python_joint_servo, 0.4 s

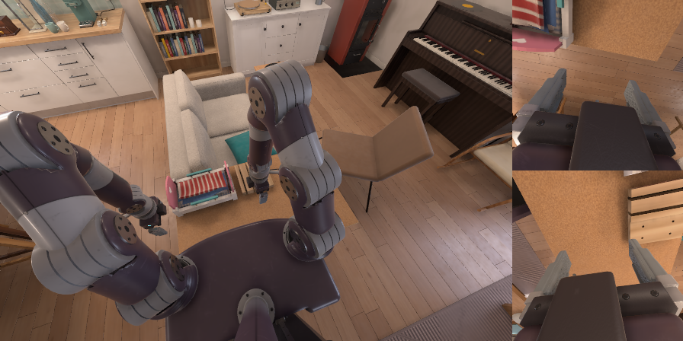R joints -14 30 6 140 -3 4 -74, 307 -127 261, 0 0 -100, 100 1 0, 94. L joints 17 23 16 137 -88 3 -19, 301 271 262, 4 6 -100, -100 0 -4, 94. Torso joints 842. Base. Camera 7 -20 943, 50 -16 -85, -30 -95 0
right.servo_j([-0.247, 0.519, 0.099, 2.451, -0.049, 0.072, -1.285])
right.gripper.move(0.094)
left.servo_j([0.288, 0.396, 0.284, 2.399, -1.534, 0.048, -0.325])
left.gripper.move(0.094)
torso.move(0.842)
base.move(0.000, 0.000, 0.000)

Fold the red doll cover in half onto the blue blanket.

finish()
